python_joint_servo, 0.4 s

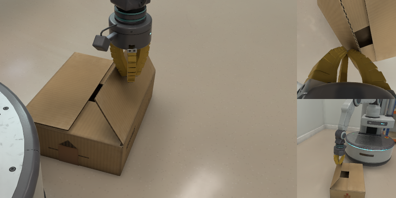R joints 26 85 73 16 -25, 508 -214 181, 9 -4 -99, 1 100 -4, 1. Torso joints 66. Camera -95 -465 604, 76 25 -59, 39 -91 11
arm.servo_j([0.446, 1.489, 1.267, 0.282, -0.442])
arm.gripper.move(0.001)
torso.move(0.066)

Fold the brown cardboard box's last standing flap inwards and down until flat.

arm.servo_j([0.364, 1.594, 1.230, 0.243, -0.368])
arm.gripper.move(0.002)
